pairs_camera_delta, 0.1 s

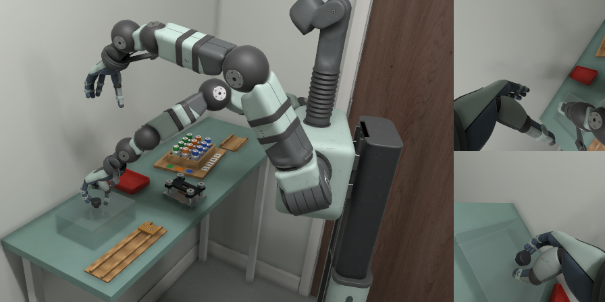R -377 143 1283, -8 89 45, -97 -17 17, 40, tips 12 13 104, 20 66 105, 6 66 105, -9 33 55. L -299 -133 1113, -7 89 45, 78 33 -53, 81, tips 13 10 103, 18 -89 104, 3 -89 105, -11 -90 102. Base. Camera 825, 8 -89 -45

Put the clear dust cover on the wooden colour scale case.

R: position x=+0 y=+0 z=-1 rotation rx=+0.1 ry=+0.0 rz=+0.0 grip=-1 thumb thumb_x=+1 thumb_y=+1 thumb_z=+0 index index_x=+0 index_y=-1 index_z=+0 middle middle_x=+0 middle_y=-1 middle_z=+0 ring ring_x=+0 ring_y=+0 ring_z=+0 | L: position x=+0 y=+0 z=+0 | base forward=+0 left=+0 turn_left=+0.0
